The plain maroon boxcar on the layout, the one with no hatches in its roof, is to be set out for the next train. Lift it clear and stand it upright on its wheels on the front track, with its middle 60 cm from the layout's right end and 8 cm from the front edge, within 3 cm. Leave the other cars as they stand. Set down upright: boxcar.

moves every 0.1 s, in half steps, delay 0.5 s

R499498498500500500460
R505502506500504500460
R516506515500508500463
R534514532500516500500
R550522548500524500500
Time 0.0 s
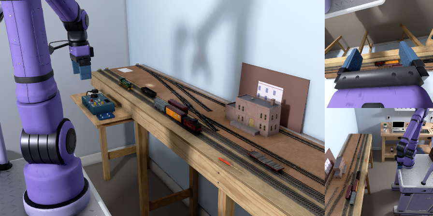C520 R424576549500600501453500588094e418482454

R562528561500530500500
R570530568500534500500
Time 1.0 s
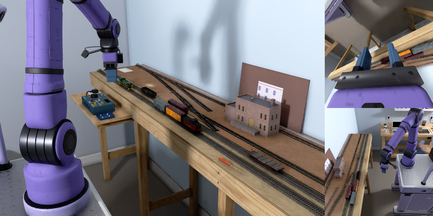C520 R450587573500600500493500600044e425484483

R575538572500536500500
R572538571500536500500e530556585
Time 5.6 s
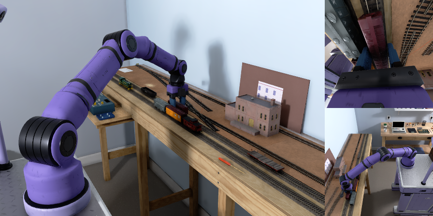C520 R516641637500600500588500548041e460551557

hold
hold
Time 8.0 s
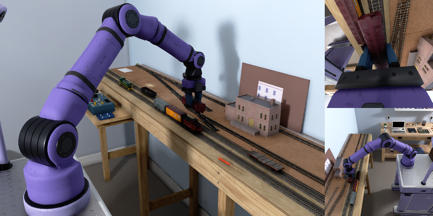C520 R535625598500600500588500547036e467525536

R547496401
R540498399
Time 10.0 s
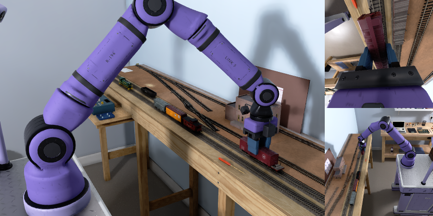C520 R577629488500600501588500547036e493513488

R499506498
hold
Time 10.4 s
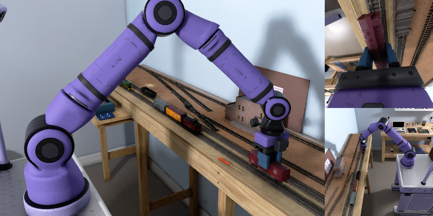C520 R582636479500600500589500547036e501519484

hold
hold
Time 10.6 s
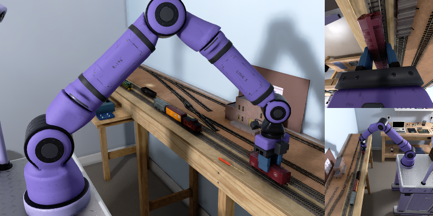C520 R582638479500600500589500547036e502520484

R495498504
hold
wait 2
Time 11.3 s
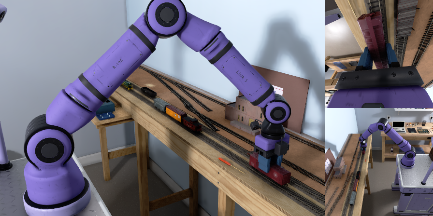C520 R582638479500600500588500547036e501520484

R505504504500498500500
R504504502
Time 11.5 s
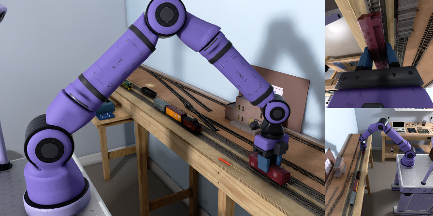C520 R582638479500600500588500547036e501520484

R501506502
R498508501
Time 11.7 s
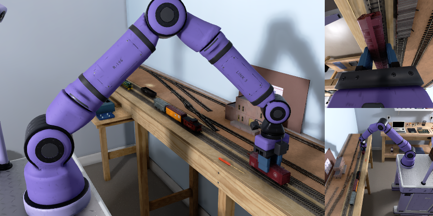C520 R582638480500600500588500547036e502520484

R497508500
R497504500
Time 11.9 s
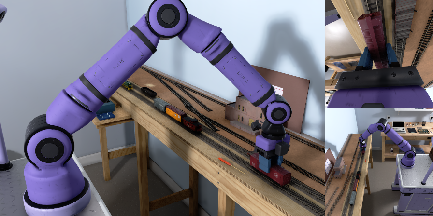C520 R583639480500600500588500547036e503521484

hold
hold
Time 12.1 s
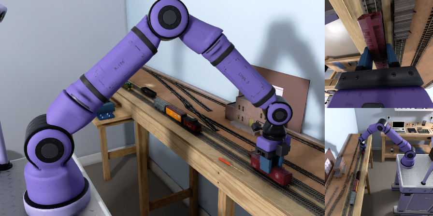C520 R584639480500600500588500547036e503522484

R497502500
hold
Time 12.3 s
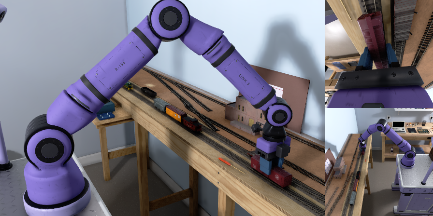C520 R584641480500600500588500547036e504522484

hold
hold
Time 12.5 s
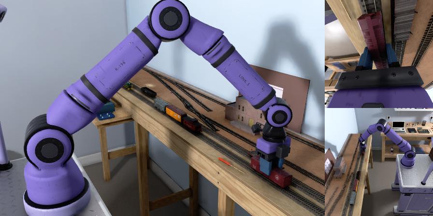C520 R584641480500600500588500547036e504522484

hold
R494502499
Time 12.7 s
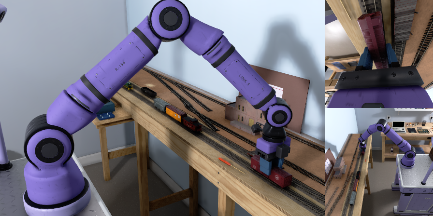C520 R584641480500600500588500547036e504522484

hold
R493502498
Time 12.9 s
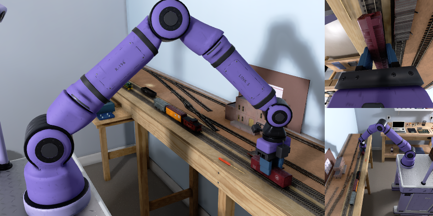C520 R584641480500600500588500547036e504522484

hold
hold
R497496500500500500500
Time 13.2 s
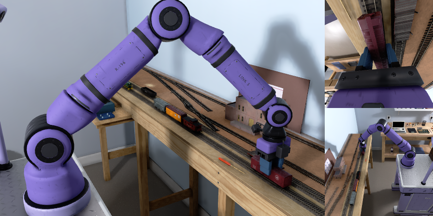C520 R584641480500600500588500547036e504522484

hold
hold
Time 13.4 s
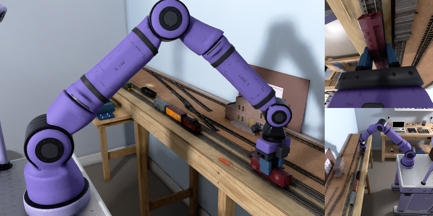C520 R583641480500600500588499548036e504522484

hold
R497498500500500500510
hold
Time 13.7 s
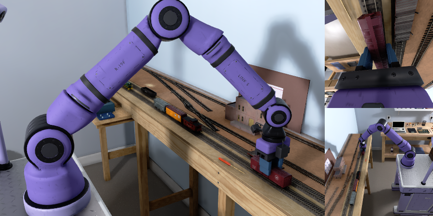C520 R583641480501600501588499548036e503522484

hold
hold
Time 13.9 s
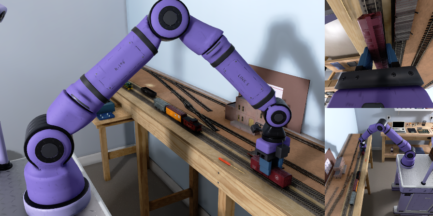C520 R583641480501600501588499548036e503522484

hold
R497488500498500501500
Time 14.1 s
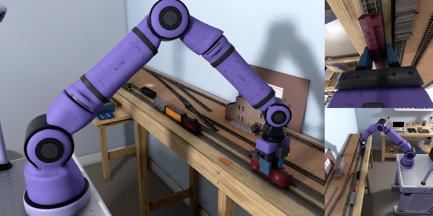C520 R583641480501600501588499548036e503522484

R494472499
R494444499
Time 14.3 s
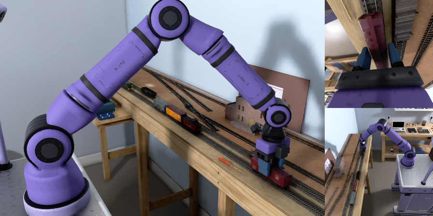C520 R583641480501600501588499548046e503522484

R493418498
R485404493
R473402487
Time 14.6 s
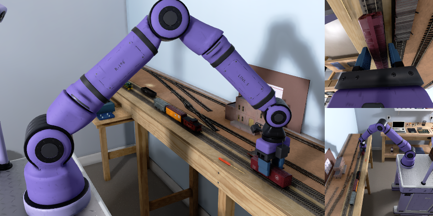C520 R583641480501600501588499548046e503522484

R469416485
R472444489
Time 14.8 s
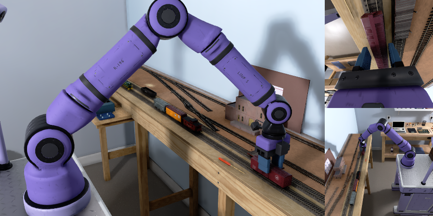C520 R583635480500600500588500548046e501519484

R480472493
hold
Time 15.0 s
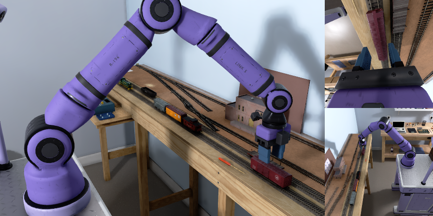C520 R582625479500600500588500548046e496514483

hold
hold
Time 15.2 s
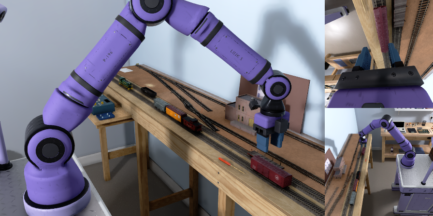C520 R579616478501600500588499548046e492511482

hold
hold
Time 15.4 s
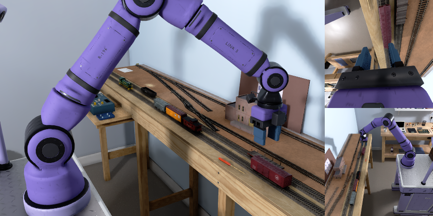C520 R577612477501600500588499548046e488507481

R499498498
hold
hold
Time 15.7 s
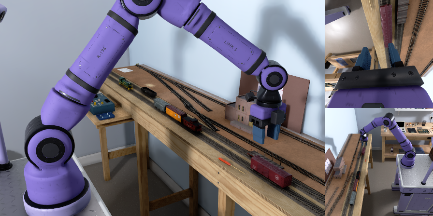C520 R576611477500600500588500548046e487506481

hold
hold
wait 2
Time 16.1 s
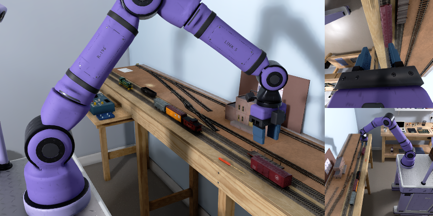C520 R576612476500600500588500548046e487506481

hold
hold
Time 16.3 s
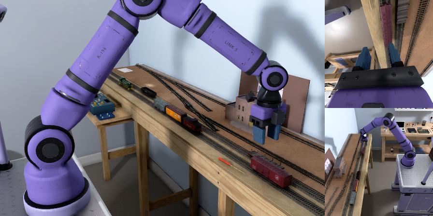C520 R576612476500600500588500548046e487506481

hold
hold
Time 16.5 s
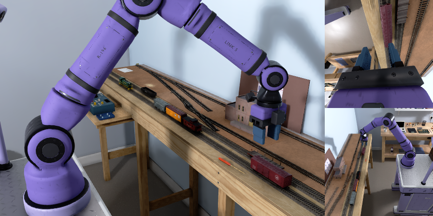C520 R576612477500600500588500548046e487506481

hold
hold
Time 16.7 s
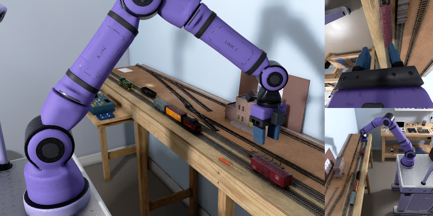C520 R576612477500600500588500548046e487506481

hold
hold
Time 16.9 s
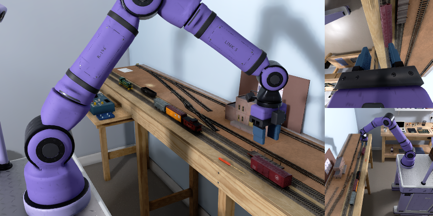C520 R576612477500600500588500548046e487506481

done
